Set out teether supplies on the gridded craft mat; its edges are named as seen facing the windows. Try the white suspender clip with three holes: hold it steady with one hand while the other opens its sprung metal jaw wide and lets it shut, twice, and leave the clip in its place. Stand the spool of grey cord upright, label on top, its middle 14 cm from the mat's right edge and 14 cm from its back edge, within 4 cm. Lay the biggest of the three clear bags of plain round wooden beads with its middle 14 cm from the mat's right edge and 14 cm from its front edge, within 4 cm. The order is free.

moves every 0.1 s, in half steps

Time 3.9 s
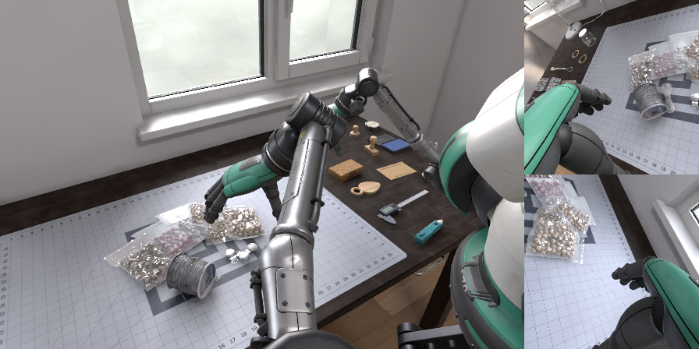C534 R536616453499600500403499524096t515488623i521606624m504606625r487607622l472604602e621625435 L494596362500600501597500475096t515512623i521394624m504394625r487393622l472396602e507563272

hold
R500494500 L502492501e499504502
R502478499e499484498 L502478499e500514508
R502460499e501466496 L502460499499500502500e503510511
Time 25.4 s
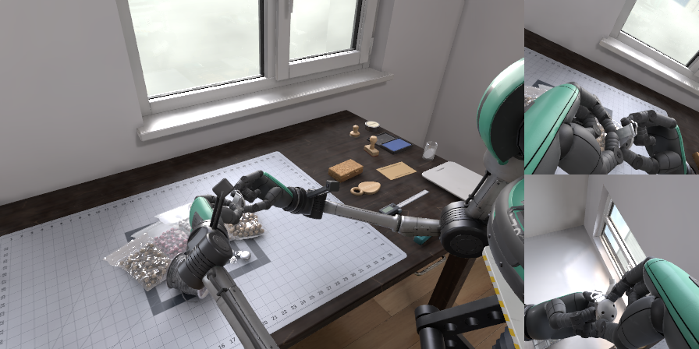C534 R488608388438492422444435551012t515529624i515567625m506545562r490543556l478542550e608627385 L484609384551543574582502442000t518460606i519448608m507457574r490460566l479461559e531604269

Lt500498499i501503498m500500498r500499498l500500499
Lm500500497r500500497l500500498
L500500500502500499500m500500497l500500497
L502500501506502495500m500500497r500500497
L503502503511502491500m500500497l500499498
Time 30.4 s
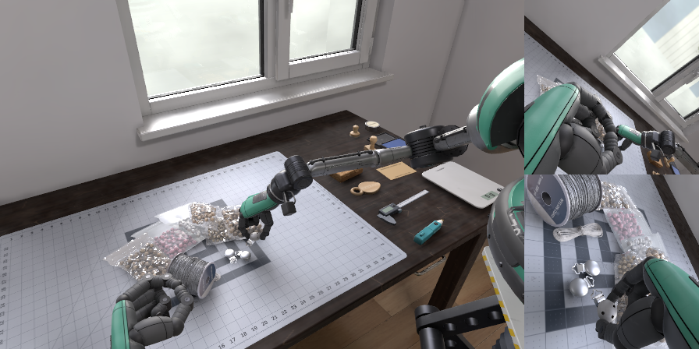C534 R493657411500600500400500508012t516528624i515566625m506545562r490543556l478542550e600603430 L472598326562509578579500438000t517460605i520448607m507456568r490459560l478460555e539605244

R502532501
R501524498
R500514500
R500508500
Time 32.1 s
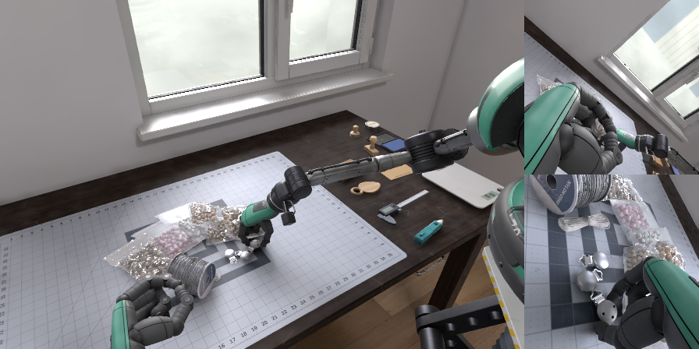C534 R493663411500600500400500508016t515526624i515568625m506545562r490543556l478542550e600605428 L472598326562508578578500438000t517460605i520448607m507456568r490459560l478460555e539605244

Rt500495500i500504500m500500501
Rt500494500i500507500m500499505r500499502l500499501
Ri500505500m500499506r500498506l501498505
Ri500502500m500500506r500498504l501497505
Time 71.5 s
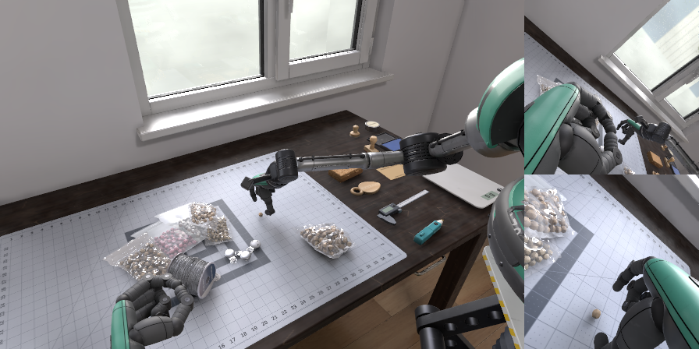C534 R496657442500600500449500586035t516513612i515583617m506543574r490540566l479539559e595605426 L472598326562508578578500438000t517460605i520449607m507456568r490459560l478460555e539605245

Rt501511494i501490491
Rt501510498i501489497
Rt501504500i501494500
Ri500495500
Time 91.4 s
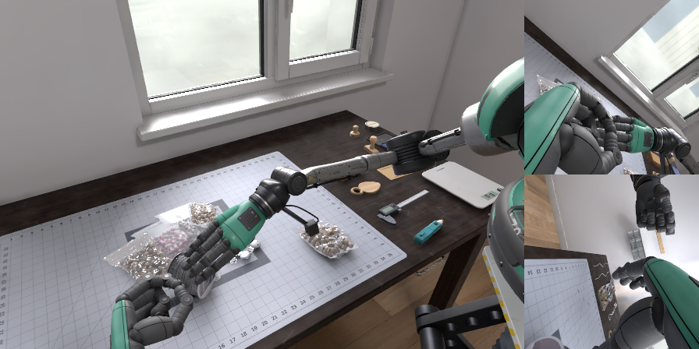C534 R474627362433574494470465411096t515488623i521606624m504606625r487607621l472604602e586603424 L472598326562509578579500438000t517460605i520449607m507456568r490459560l478460555e539605245

R491540537542500486500
R492528533533502487500
R494518525526504491500
R497510516516502495500
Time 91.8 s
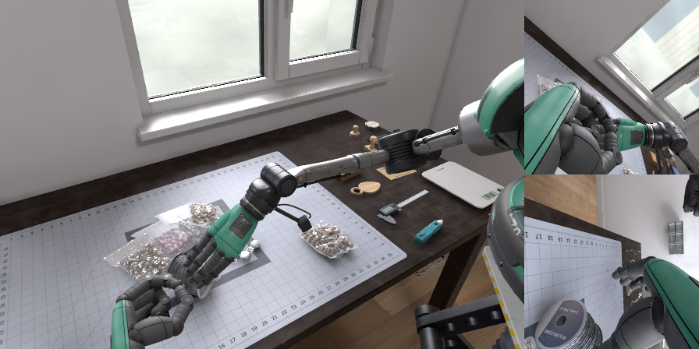C534 R472635370440579516468495405096t515488623i521606624m504606625r487607621l472604602e581601423 L472598326562508578578500438000t517460605i520449607m507456568r490459560l478460555e539605245

R500504508
hold
hold
R497508503
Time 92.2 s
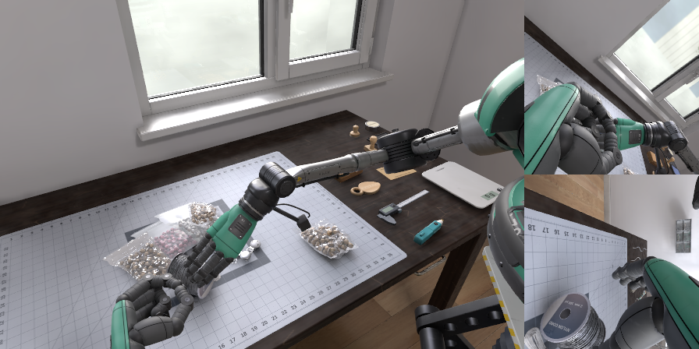C534 R472636372442579520467500405096t515488623i521606624m504606625r487607621l472604602e581601423 L472598326562508578578500438000t517460605i520449607m507456568r490459560l478460555e539605245

R492518506
R484532510500502500500
R475542513
R471550514
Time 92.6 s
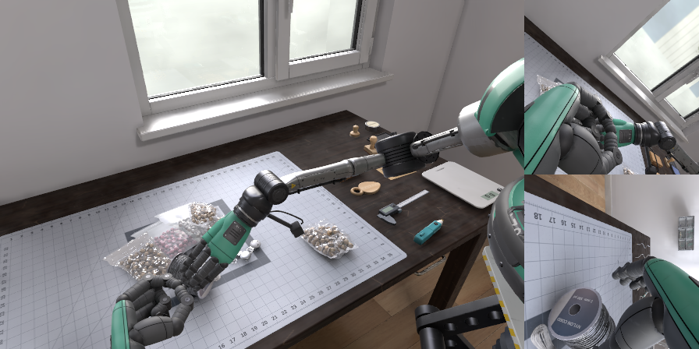C534 R468643374442579520467500406096t515488623i521606624m504606625r487607621l472604602e579602421 L472598326562509578579500438000t517460605i520449607m507456568r490459560l478460555e539605245

R468550515502500501500
R469546513
R472540510
R476532509
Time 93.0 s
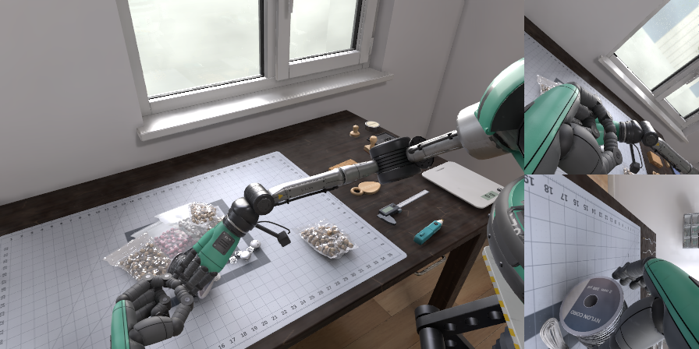C534 R462652377442579521467500406096t515488623i521606624m504606625r487607621l472604602e575603416 L472598326562509578579500438000t517460605i520449607m507456568r490459560l478460555e539605245

R481526507
R488516505
R493510502
hold
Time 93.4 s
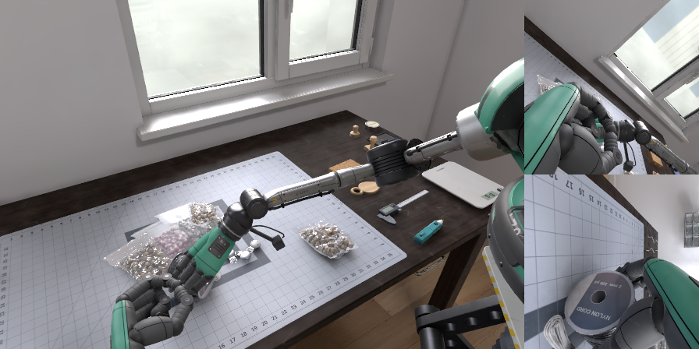C534 R459655378442579521466500406096t515488623i521606624m504606625r487607621l472604602e573603414 L472598326562509578579500438000t517460605i520449607m507456568r490459560l478460555e539605245

hold
hold
Rt500505502i500491502m500495500r500495500l500497502
hold
Rt500504501i500492501r500495500
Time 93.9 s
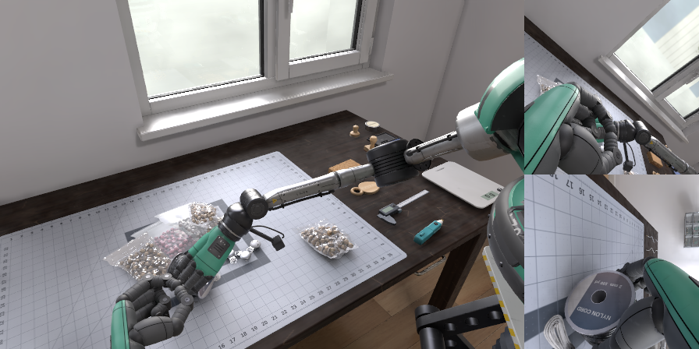C534 R459655378442579521466500406092t515492624i521597626m504601625r488602621l472602604e573603414 L472598326562508578579500438000t517460605i520449607m507456568r490459560l478460555e539605245

Rt500506501i500496500m500495500r500495500l500497502
Rt500506500i500497499m500495500r500495500l500497502
R500500500i500497500r500495500l500497502
Rt500503500i500496500m500495500r500495500l500497502
Rt500504500i500495500m500495500r500495500l500496502
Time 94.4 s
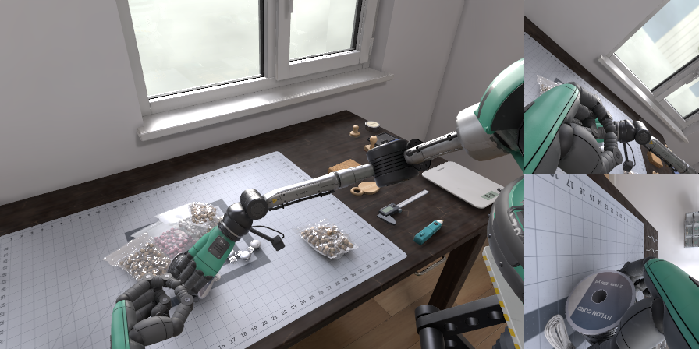C534 R459655378442579521466500406081t515498624i521593626m504596625r488596621l472598606e573603414 L472598326562508578578500438000t517460605i520449607m507456568r490459560l478460555e539605245

Rt500505500m500495500r500494500
Ri500496500m500495500r500495500l500495502
Rt500505500i500501500m500495500r500495500l500496502
Rt500506500m500495500r500495500l500496502
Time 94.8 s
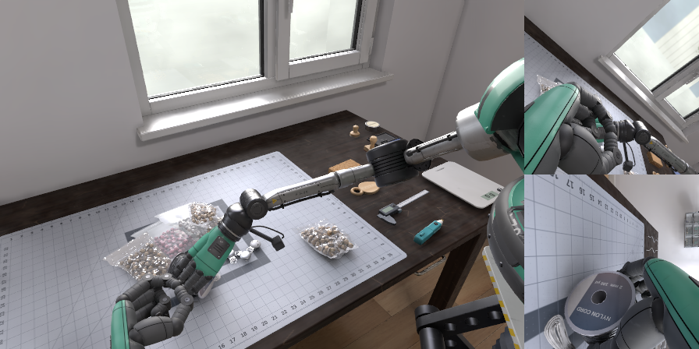C534 R459655378442579521466500406076t515500624i521591625m504592625r488589621l472592608e573603414 L472598326562508578579500438000t517460605i520449607m507456568r490459560l478460555e539605245

Rt500501500m500495500r500495500l500496501
Rr500495500l500495501
Rt500518501i500491501r500498500l500498500
Rt501536498i500483500m500492499r500497500
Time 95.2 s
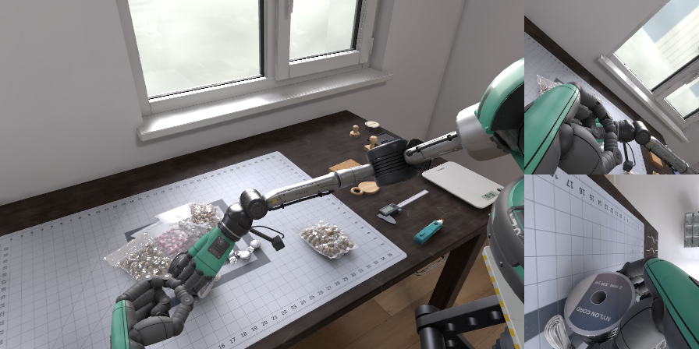C534 R459655378442579521466500406074t516501624i521589626m504590626r488585621l472587609e573603414 L472598326562508578578500438000t517460605i520449607m507456568r490459560l478460555e539605245

Rt502549492i500476498m500488498
Rr500495500
Rr500494500
hold
Rt502546490i499476498m500486498l500499500
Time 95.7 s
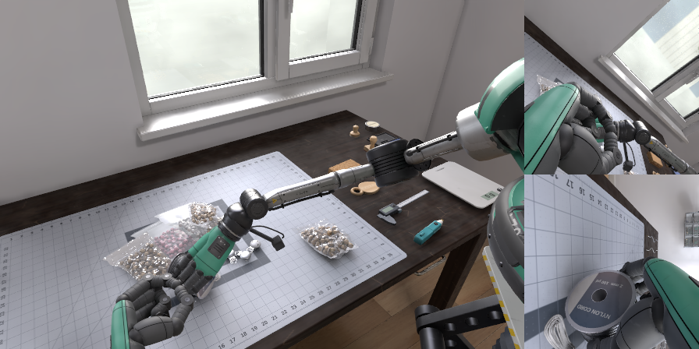C534 R459655378442579521466500406071t516504625i521590625m504591625r487586621l472587609e573603414 L472598326562508578578500438000t517460605i520449607m507456568r490459560l478460555e539605245

hold
hold
Rt502546490i500474498m501485498l500499500
hold
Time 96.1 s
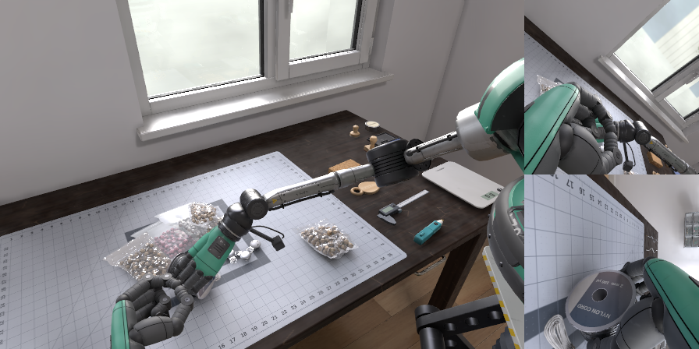C534 R459655378442579521466500406071t517505625i520590625m503591625r487586622l472586609e573603414 L472598326562508578579500438000t517460605i520449607m507456568r490459560l478460555e539605245

R500494500
R500484500
R500466500
R500446500
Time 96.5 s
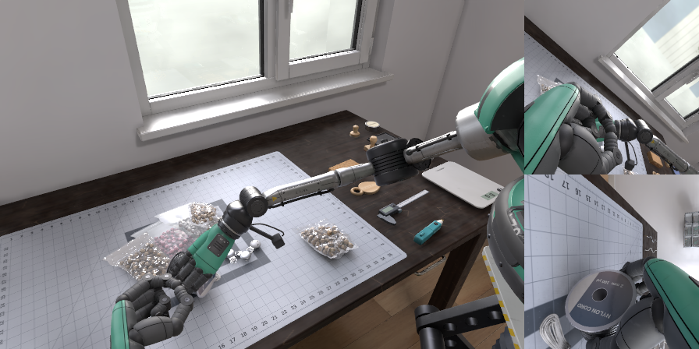C534 R459653378442579521466500406071t518505625i521590625m504591625r487586622l472585609e573603414 L472598326562508578579500438000t517460605i520449607m507456568r490459560l478460555e539605245

R500426500
R500418500
R500430500
R500454500
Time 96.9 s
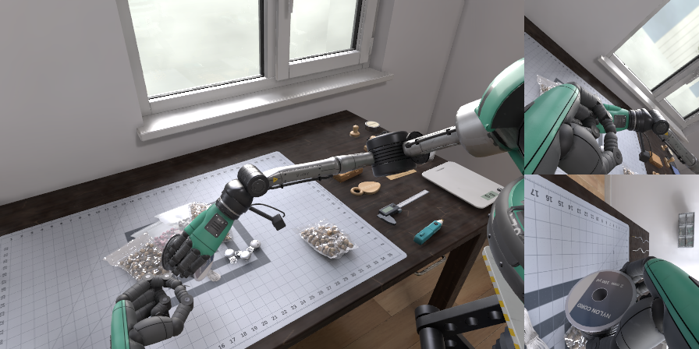C534 R460638378442579521467500406071t518505625i521590625m504591625r487586622l472586609e573599418 L472598326562508578578500438000t517460605i520449607m507456568r490459560l478460555e539605245

R498474499
hold
hold
hold
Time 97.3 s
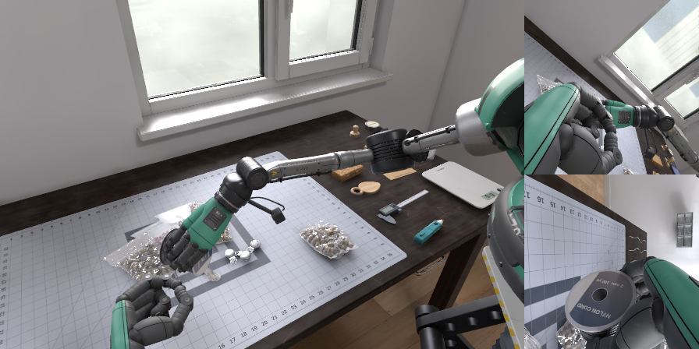C534 R459635378442579521467500406071t518505625i521590625m504591625r487586622l472586609e572599418 L472598326562508578578500438000t517460605i520449607m507456568r490459560l478460555e539605245

hold
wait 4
R504496507502496499500
R507494517507492496500
R511492531513484491500
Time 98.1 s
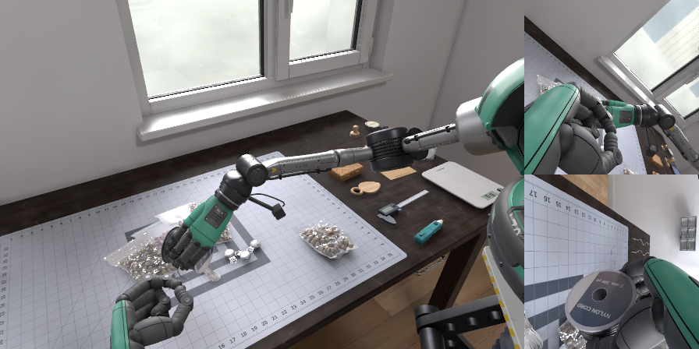C534 R460635380443579521470504405071t518505625i521590625m504591625r487586622l472586609e572598419 L472598326562508578579500438000t517460605i520449607m507456568r490459560l478460555e539605245

R514492542518478489500
R516490551522474488500
R520488552523474486500
R521488553524472484500
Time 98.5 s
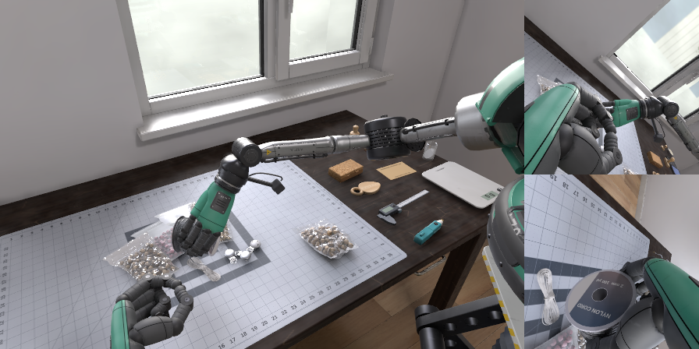C534 R464633390445580524489521403071t518505625i521590625m504591625r487586622l472586609e571592423 L472598326562508578579500438000t517460605i520449607m507456568r490459560l478460555e539605245

R520488552524472484500
R519488554526472485500
R519488554526474485500
R519490554526474485500
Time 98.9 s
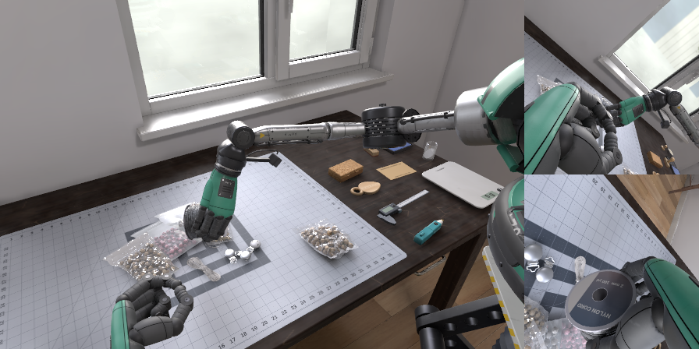C534 R468632401449581528510538408071t518505625i521590625m504591625r487586622l472586609e568586425 L472598326562508578579500438000t517460605i520449607m507456568r490459560l478460555e539605245

R520490552523474486500
R521492553524472484500
R520494552526472485500
R520496552526472485500
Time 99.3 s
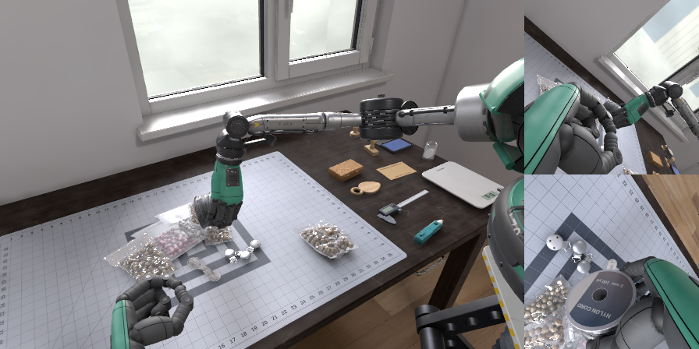C534 R472631412451581532532551420071t518505625i521590625m504591625r487586622l472586609e566582426 L472598326562508578579500438000t517460605i520449607m507456568r490459560l478460555e539605245

R520496552525474487500
R519496554525474487500
R521496555525474487500
R521496553524472484500
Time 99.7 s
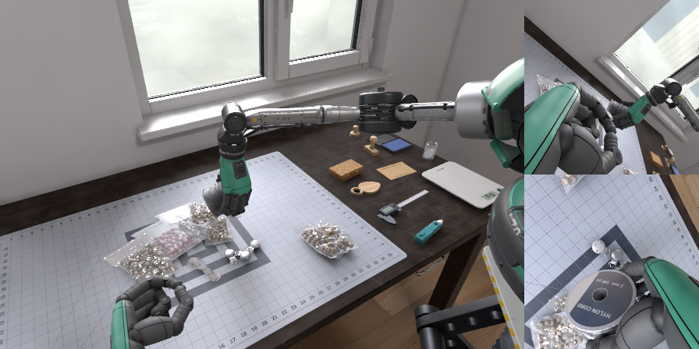C534 R476630423452580536551559438071t518505625i521590625m504591625r487586622l472586609e565578427 L472598326562508578579500438000t517460605i520449607m507456568r490459560l478460555e539605245

R520496552524472484500
R520498550526472485500
R520498552525474487500
R521500553525474487500
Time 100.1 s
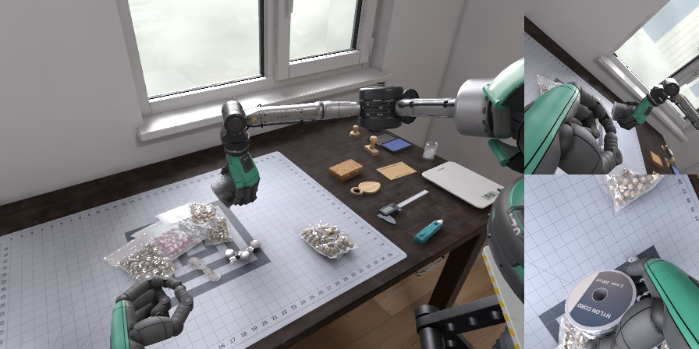C534 R479630432452578540566562457071t518505625i521590625m504591625r487586622l472586609e565575428 L472598326562508578579500438000t517460605i520449607m507456568r490459560l478460555e539605245

R521500553525474487500
R520502552526472485500
R520502552524472484500
R521504553523472486500
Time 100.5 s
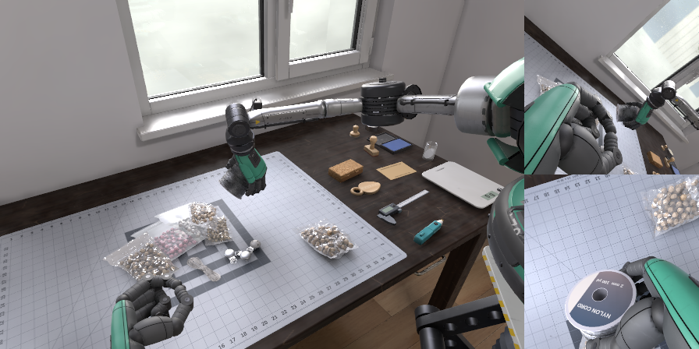C534 R484631445452576544579559485071t518505625i521590625m504591625r487586622l472586609e567574430 L472598326562508578579500438000t517460605i520449607m507456568r490459560l478460555e539605245

R522506551525472487500
R522506551525474487500
R520504552525474487500
R520504552523472486500
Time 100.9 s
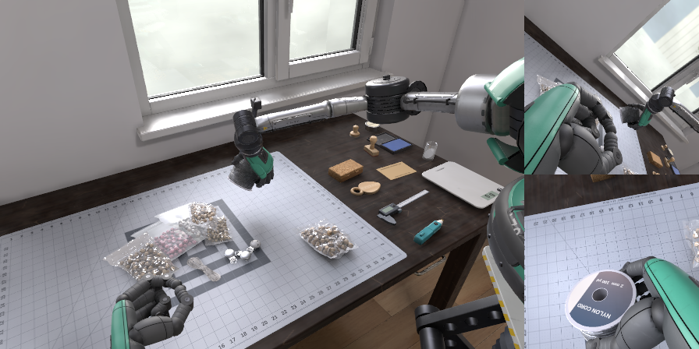C534 R488632455449572548585552511071t518505625i521590625m504591625r487586622l472586609e570573433 L472598326562508578579500438000t517460605i520449607m507456568r490459560l478460555e539605245

R521504553524472484500
R521508553526472485500
R521512553525474487500
R521516553525474487500
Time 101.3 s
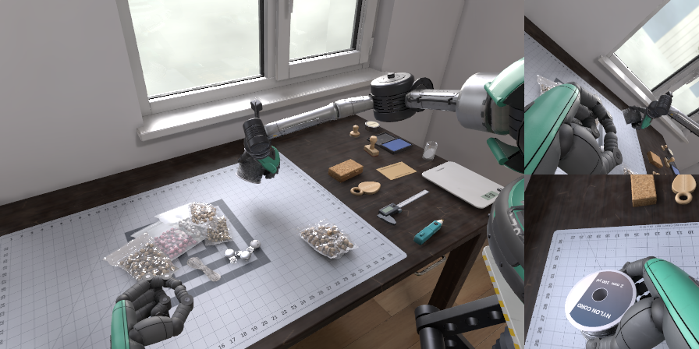C534 R492635466447569550585540535071t518505625i521590625m504591625r487586622l472586609e574572436 L472598326562508578579500438000t517460605i520449607m507456568r490459560l478460555e539605245

R521516553525472487500
R521518553525472487500
R522518551523472486500
R522518551524472484500
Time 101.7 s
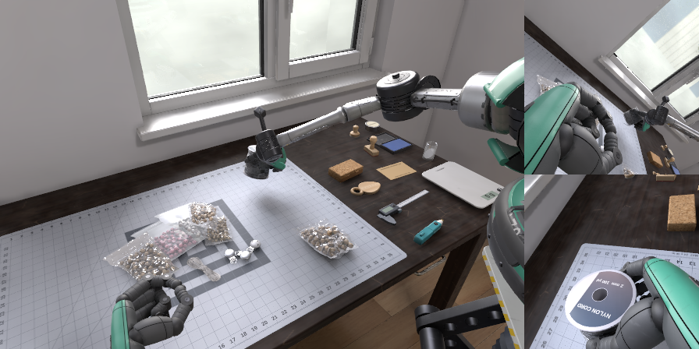C534 R496639477444566550579524557071t518505625i521590625m504591625r487586622l472586609e579573439 L472598326562509578579500438000t517460605i520449607m507456568r490459560l478460555e539605245

R523518553526472485500
R521520553525474487500
R520522550522474488500
R517526541518478489500
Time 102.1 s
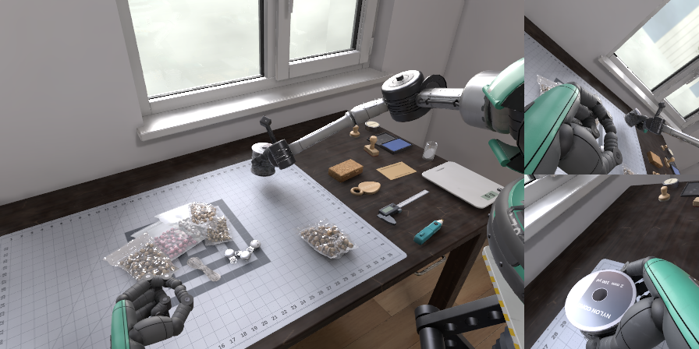C534 R499643488440563550568506573071t518505625i521590625m504591625r487586622l472586609e584574441 L472598327562509578579500438000t517460605i520449607m507456568r490459560l478460555e539605245

R514532529515484492500
R509536517509492497500
R505538506
R502530501
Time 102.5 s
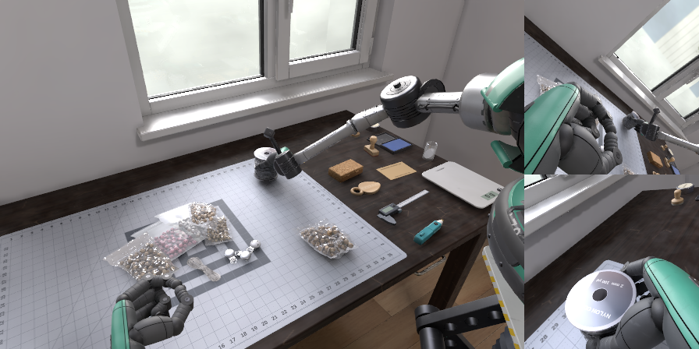C534 R501651491439561550564500577071t518505625i521590625m504591625r487586622l472586609e584577440 L472598327562509578579500438000t517460605i520449607m507456568r490459560l478460555e539605245

R501522498500500500500e486504491
R502514501e487496496
R500506500e489494496
R500502500
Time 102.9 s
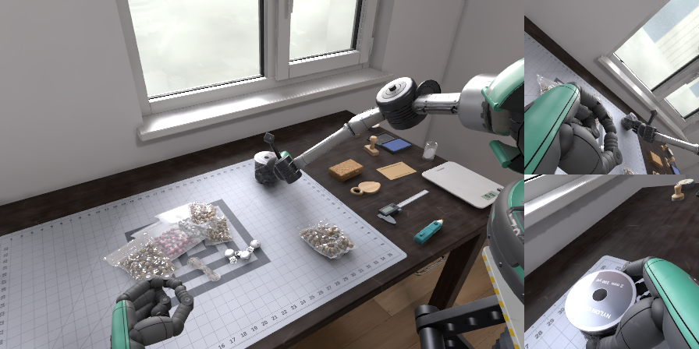C534 R501654491439561550564500577071t518505625i521590625m504591625r487586622l472586609e581578439 L472598327562509578579500438000t517460605i520449607m507456568r490459560l478460555e539606245

hold
hold
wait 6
Rt500540494i500478499m500488499r501497500l500502500
Rt498516501i500494502m500500501r501505501l500510498
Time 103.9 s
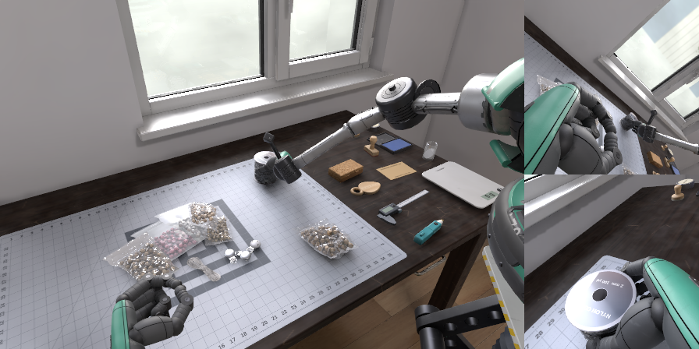C534 R501654491439561550564500577071t517505625i521590625m504591625r487586622l472586609e581577438 L472598327562508578578500438000t517460605i520449607m507456568r490459560l478460555e539605245

Rt498491500i500507501m500512500r500518501l500516495
Rt499484499i500512500m500514500r500516500
Rt500480496i500511498m500515499r500513499l500508496
Rt500487497i500510497m500507499r500507499l499506497
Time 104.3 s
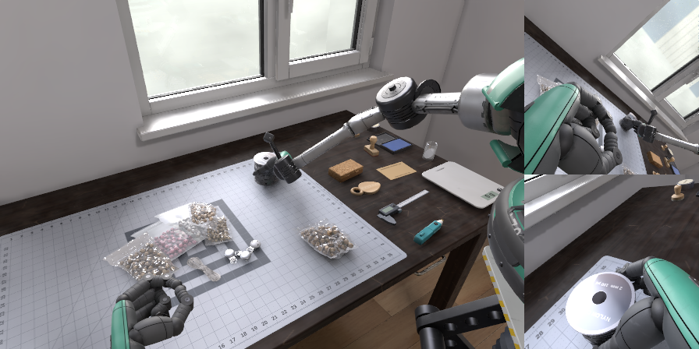C534 R501653491439561551564500577096t515489623i521603625m504607625r487604622l472601604e581577438 L472598326562508578578500438000t517460605i520449607m507456568r490459560l478460555e539605245

Rt500495499i500505499m500502500r500504499
Rt500501501
Rt500502501
hold
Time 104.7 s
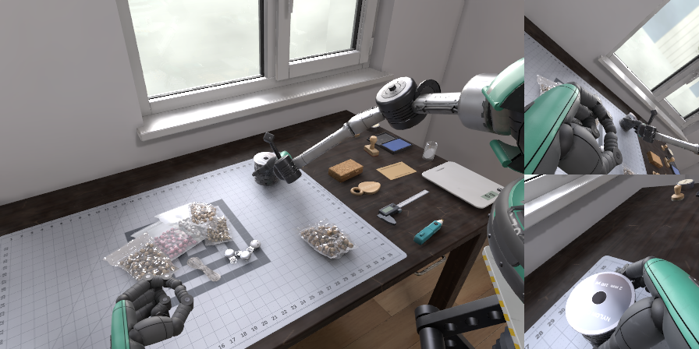C534 R501654491439561551564500577096t515487623i521605624m504607626r487607621l471604602e581577438 L472598326562508578578500438000t517460605i520449607m507456568r490459560l478460555e539605245

R503496497i500501500
R509492492
R517482486
R527472479
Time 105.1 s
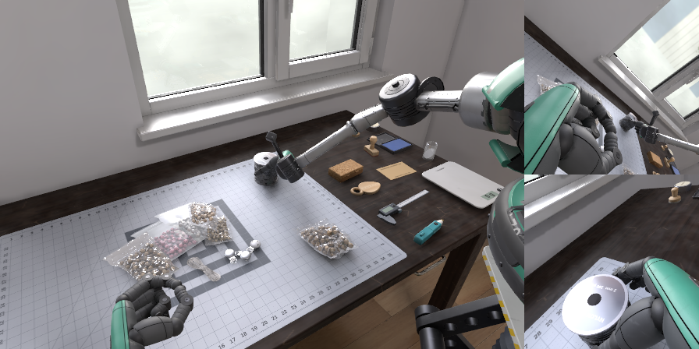C534 R503651489439562550564500577096t515488623i521606624m504607626r487607621l471604602e583576440 L472598326562508578578500438000t517460605i520449607m507456568r490459560l478460555e539605245

R534462473
R537454469
R537444469
R537430469
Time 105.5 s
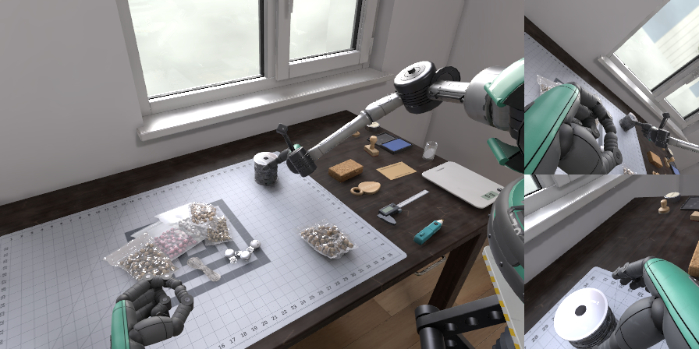C534 R511641483439562550564500577096t515488623i521606624m504607626r487607621l471604602e592570445 L472598326562508578578500438000t517460605i520449607m507456568r490459560l478460555e539605245

R536422471
R533418475
R525430479
R517450484
